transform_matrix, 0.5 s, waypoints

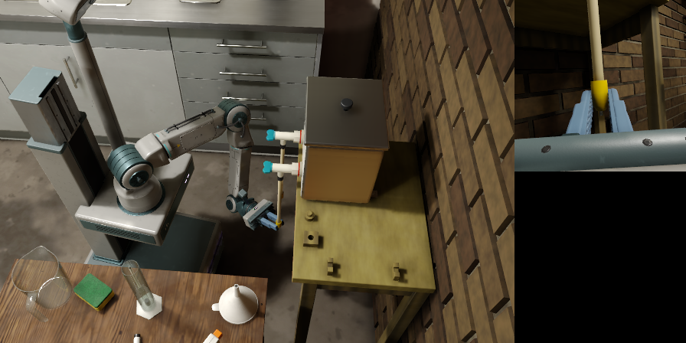R 531 43 609, 80 -48 36, -51 -86 -1, 18. Base. Camera 696 -789 2021, -16 58 -80, 97 25 -2
matrix: -0.318 -0.507 0.801 0.531 0.177 -0.862 -0.475 0.043 0.932 -0.009 0.364 0.609; gripper: 0.018
base: 0.000 0.000 0.000

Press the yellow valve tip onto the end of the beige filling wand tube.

matrix: -0.318 -0.507 0.801 0.531 0.177 -0.862 -0.475 0.043 0.931 -0.009 0.364 0.611; gripper: 0.000
